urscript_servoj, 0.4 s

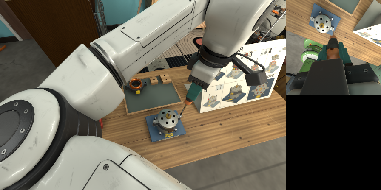R joints -55 83 81 118 -89 -101 -101, 698 -21 269, -1 -1 -100, 62 -78 0, 31. Torso joints 486. Base. Head -12 56. Camera 512 181 576, 55 -11 -83, -20 -98 0
servoj([-0.9562, 1.4479, 1.4091, 2.0520, -1.5536, -1.7639, -1.7557])
rq_move(171)
set_torso([0.486])
set_base([0.000, 0.000, 0.0000])
set_head([-0.2044, 0.9727])

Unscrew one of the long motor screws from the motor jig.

servoj([-0.9498, 1.4400, 1.4032, 2.0484, -1.5474, -1.7897, -0.8176])
rq_move(254)
set_base([0.000, 0.000, -0.0001])
set_head([-0.2031, 0.9730])
